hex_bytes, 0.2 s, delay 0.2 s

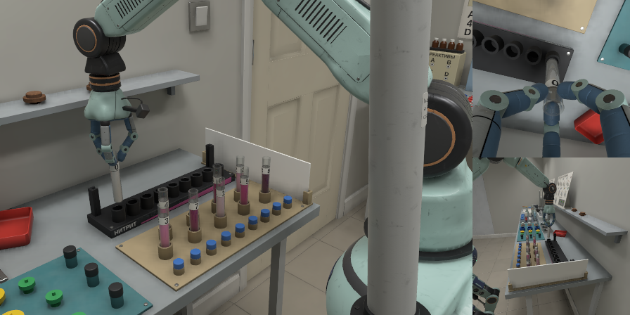R -258 375 860, 1 100 0, -84 0 -54, 13, tips 0 -12 146, 14 8 146, -13 8 146. Base. Camera 546, 0 40 92, 100 -1 0

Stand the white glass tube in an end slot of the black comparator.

800800800800800800FFF800800800800800800800800800800800800
